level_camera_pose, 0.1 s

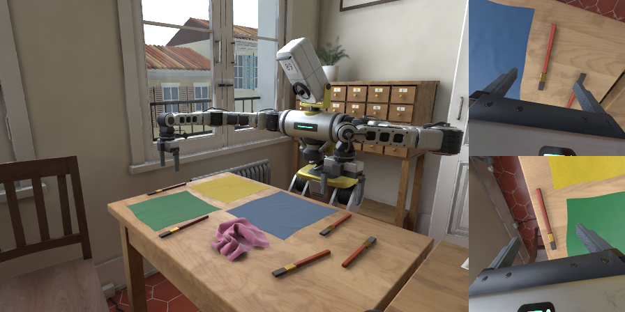R -297 359 1267, 0 100 0, 68 0 -74, 109. L 345 359 899, -1 100 0, 67 0 -74, 110. Base. Camera 1210, 0 24 97, 100 1 0
R426590567500600500568500426109 L586590475499600500567500426110 B500500500

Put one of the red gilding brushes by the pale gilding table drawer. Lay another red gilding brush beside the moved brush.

R425594566500600500568500427079 L586594475500600501568500427075
